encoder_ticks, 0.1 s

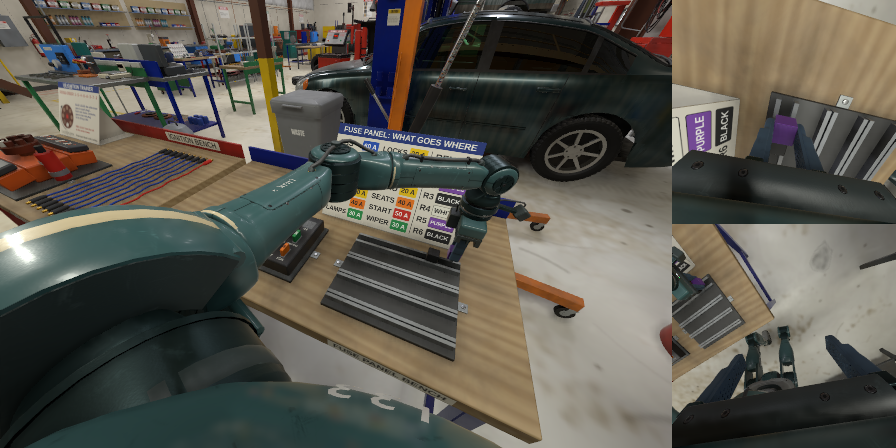R joints 153 35 -120 87 -42 105 -135, 393 -200 440, 0 0 -100, 0 -100 0, 110. L joints 86 18 -91 63 87 -86 -27, 577 108 74, 0 0 -100, -95 -32 0, 27. Torso joints 351. Base. Head 43 40. Camera 92 58 488, 56 52 -64, 68 -73 0
3788,2443,684,3033,1570,3241,507,110,3024,2250,1012,2760,3041,1067,1746,27,351,0,0,2048,2538,2503

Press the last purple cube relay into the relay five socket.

3788,2443,684,3033,1570,3241,507,110,3048,2296,1028,2815,3051,1035,1754,0,351,0,0,2048,2536,2502
